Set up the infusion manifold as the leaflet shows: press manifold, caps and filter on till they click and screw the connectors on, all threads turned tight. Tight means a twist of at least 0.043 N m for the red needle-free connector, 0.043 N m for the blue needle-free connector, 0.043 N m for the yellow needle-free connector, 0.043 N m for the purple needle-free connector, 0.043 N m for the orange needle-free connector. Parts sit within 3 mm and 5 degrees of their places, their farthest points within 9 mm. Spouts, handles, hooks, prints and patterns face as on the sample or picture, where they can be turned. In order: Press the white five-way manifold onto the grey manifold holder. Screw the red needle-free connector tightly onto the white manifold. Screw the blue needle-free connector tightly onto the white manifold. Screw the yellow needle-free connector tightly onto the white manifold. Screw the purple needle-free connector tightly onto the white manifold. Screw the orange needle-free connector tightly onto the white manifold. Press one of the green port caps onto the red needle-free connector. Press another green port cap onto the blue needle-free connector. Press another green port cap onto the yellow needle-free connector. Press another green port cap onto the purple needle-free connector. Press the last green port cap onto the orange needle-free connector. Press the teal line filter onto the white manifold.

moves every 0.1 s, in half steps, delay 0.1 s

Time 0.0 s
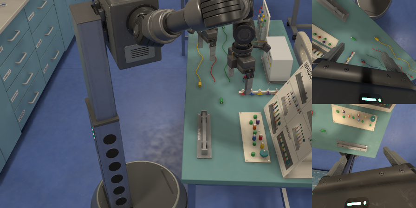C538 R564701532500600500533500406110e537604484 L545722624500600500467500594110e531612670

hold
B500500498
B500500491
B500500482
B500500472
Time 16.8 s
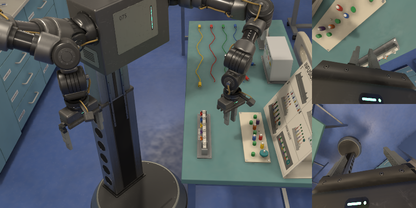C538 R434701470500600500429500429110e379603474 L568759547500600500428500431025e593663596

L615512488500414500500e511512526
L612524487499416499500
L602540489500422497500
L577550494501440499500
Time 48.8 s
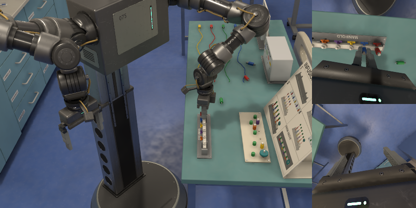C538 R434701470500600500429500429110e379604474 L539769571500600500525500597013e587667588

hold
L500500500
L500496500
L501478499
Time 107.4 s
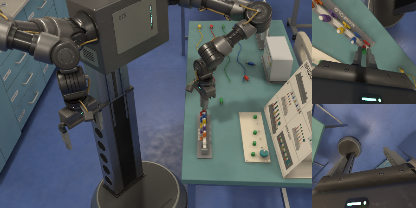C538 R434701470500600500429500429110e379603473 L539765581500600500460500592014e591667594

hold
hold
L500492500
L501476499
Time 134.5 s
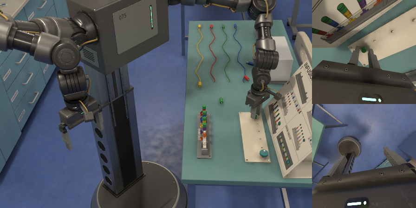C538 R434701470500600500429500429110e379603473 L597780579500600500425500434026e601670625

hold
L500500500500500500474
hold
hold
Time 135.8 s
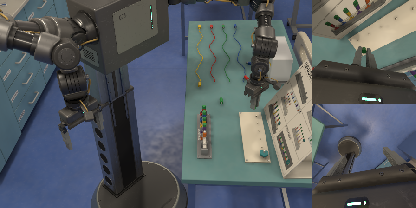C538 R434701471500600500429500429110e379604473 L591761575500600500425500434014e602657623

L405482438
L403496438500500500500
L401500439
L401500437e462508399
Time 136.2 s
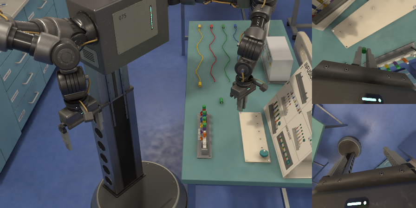C538 R434701470500600500429500429110e379604474 L572758564500600500425500434014e598659607

L401500437
L401500437
L403500438
L404502439
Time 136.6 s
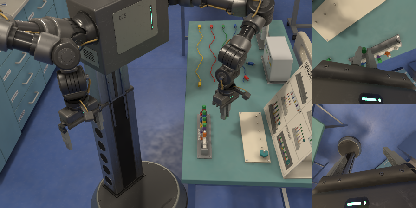C538 R434701470500600500429500429110e379604474 L556758553500600500425500434014e591660593

L412506445
L432512457
L455516473
L481514488
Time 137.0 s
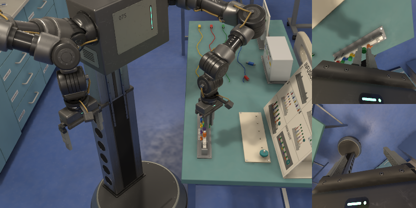C538 R434701470500600500429500429110e379604474 L538760542500600500425500434014e579664576

hold
hold
L501500501
hold
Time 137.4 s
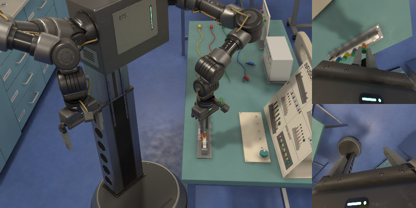C538 R434701470500600500429500429110e379604474 L536761541500600500425500434014e578665575

L499502501
L499504501
L499508501
L500510500
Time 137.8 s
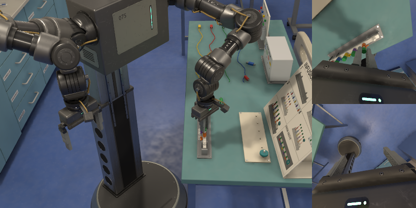C538 R434701470500600500429500429110e379604474 L536761541500600500425500434014e578665575

L500510500
L500510500
L500512500
L500514500
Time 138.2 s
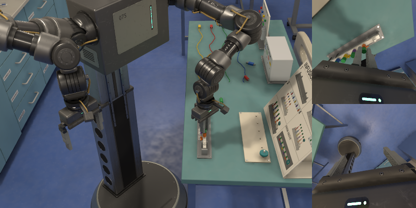C538 R434701470500600500429500429110e379604474 L536763541500600500425500434014e578667575

L500514500
L500518500
L499518501
hold
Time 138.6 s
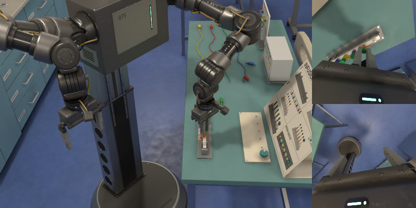C538 R434701471500600500429500429110e379604473 L536764541500600500425500434014e577668575

hold
L499510501
L500500503
L500498503
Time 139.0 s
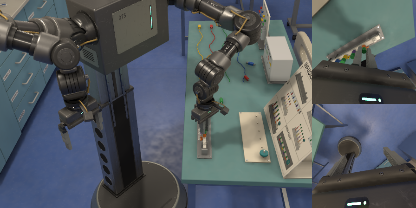C538 R434701471500600500429500429110e379604473 L536764541501600500425500434014e577668575

hold
hold
hold
L499498501500500500512
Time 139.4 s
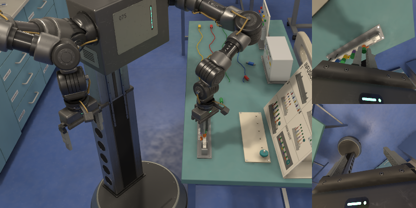C538 R434701470500600500429500429110e379604474 L536764541500600500425500434014e578668575

hold
hold
hold
L501492499
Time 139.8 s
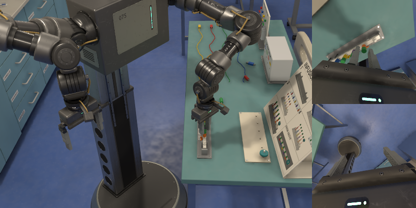C538 R434701470500600500429500429110e379604474 L536764541500600500425500434026e578667575

L503478500
L519470493500496500500e508468503
L547472483500488500500
L576480472501478499494
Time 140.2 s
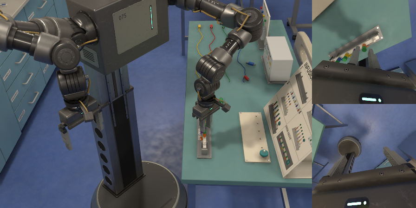C538 R434701470500600500429500429110e379603473 L539759540500600500427500431026e579663576

L594490466500468500500
L604496462500464500500
L609500460500460500500
L609500460500460500500
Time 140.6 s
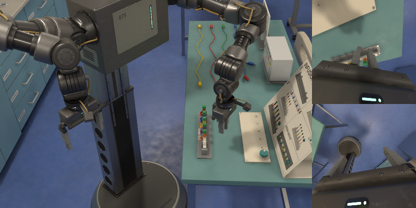C538 R434701470500600500429500429110e379603473 L559758532500600500445500417020e583661580

L609502460500460500500
L606508460499460499500
L604516462499460499500
L597532463499462499500
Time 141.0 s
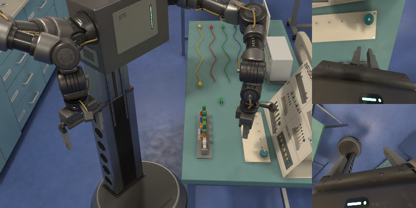C538 R434701470500600500429500429110e379603473 L577759525500600500466500406020e583662580

L586550468500464500500
L561558478501472499500
L534554487500484497500
L513538493
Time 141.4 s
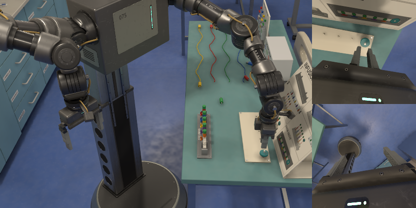C538 R434701470500600500429500429110e379603473 L592768520499600501487501401020e574670572

L501520499499498499500
L500504500
hold
hold
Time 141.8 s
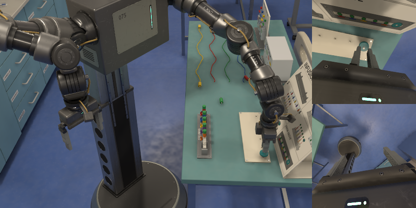C538 R434701470500600500429500429110e379603473 L593771519500600500489500401020e570674570

L500510500
L500518500
L499522501
L500518500
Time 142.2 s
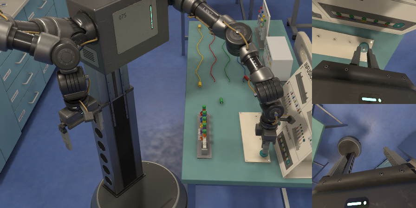C538 R434701470500600500429500429110e379603473 L593774520500600500489500401020e568677569

L500514500
hold
L501504501
hold
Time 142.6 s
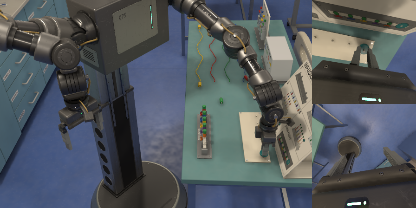C538 R434701470500600500429500429110e379603473 L593776520500600500489500401020e567678568

L500500500500500500480
hold
L500500500
hold
hold
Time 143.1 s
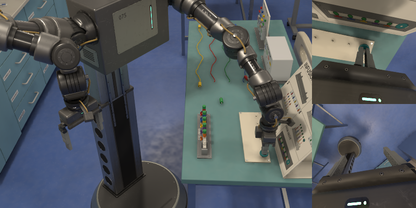C538 R434701470500600500429500429110e379603473 L593776519500600500489500401006e566678568

hold
L499488501
L499464501
L496434501
L482408504
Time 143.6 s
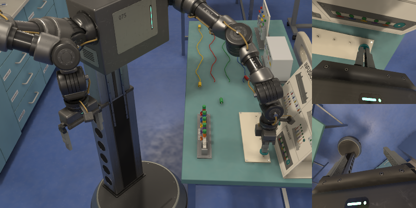C538 R434701470500600500429500429110e379603473 L593772519500600500489500401006e569676569

L456406509e556424538
L426422515
L400450520
L386476522e514476509
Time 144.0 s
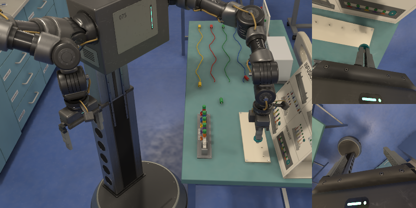C538 R434701470500600500429500429110e379603473 L580755522501600500489500401006e581662578

L382492524e502484496
L382500524
L379502524
L379502524e477496472
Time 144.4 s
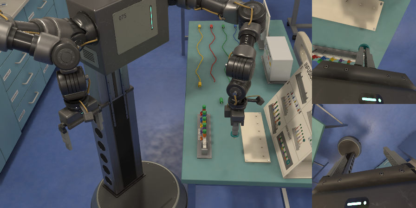C538 R434701470500600500429500429110e379604474 L560753526501600500489500401006e581660578

L388508524e470496465
L398520520e464508462
L419534516e471532475
L452542510e478538485
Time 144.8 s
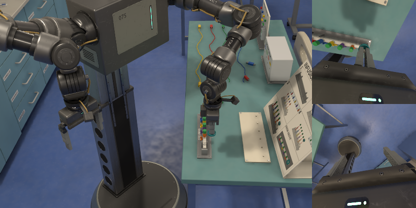C538 R434701470500600500429500429110e379604474 L539756530500600500489500401006e576660572

L482536504e487526493
Le494514497
hold
hold
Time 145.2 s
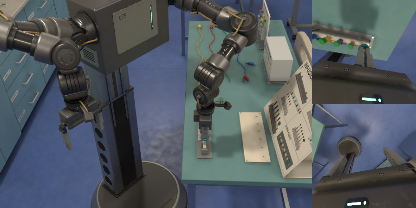C538 R434701470500600500429500429110e379603473 L535762531500600500489500401006e573666570

hold
L499504501
L500508500
L500510500
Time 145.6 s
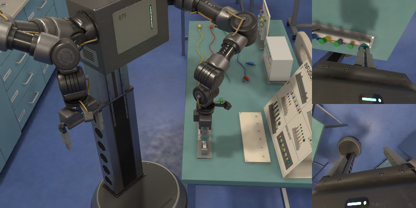C538 R434701470500600500429500429110e379603473 L535762531500600500489500401006e573666570

L500510500
L500510500
L500510500
L500512500
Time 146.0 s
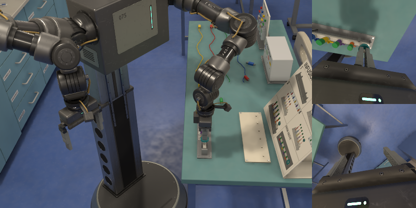C538 R434701470500600500429500429110e379603473 L535764531500600500489500401006e572667570

L499516501
L500518503
L500524503
hold
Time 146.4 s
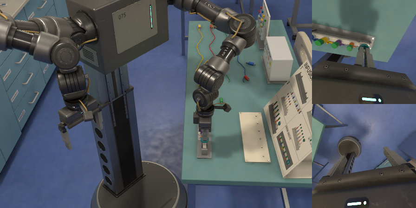C538 R434701471500600500429500429110e379603473 L535765531501600499489500401006e572668570

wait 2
L500512500
L499502501
L499498501
hold
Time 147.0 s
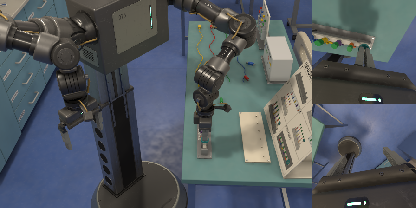C538 R434701470500600500429500429110e379604473 L535765531500600500489500401006e572668570

hold
hold
hold
L500498500500500500515
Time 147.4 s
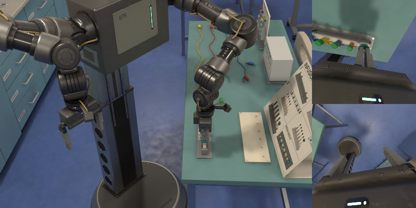C538 R434701470500600500429500429110e379603473 L535765531500600500489500401006e572668570

hold
hold
hold
hold
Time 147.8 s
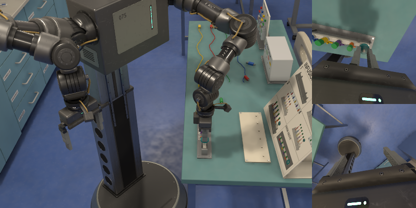C538 R434701470500600500429500429110e379603473 L535765531500600500489500401021e572668570

hold
L501498501
L500484500
L499464501
L500438500
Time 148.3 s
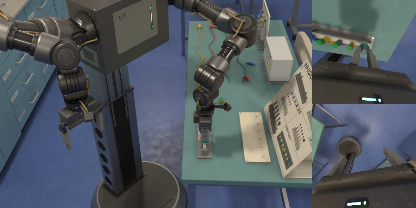C538 R434701470500600500429500429110e379603473 L535762531500600500489500401021e573666570

L500418500500500500539e509430497
L500412500e504412493
L500416500e499406496
L500434500e500428500
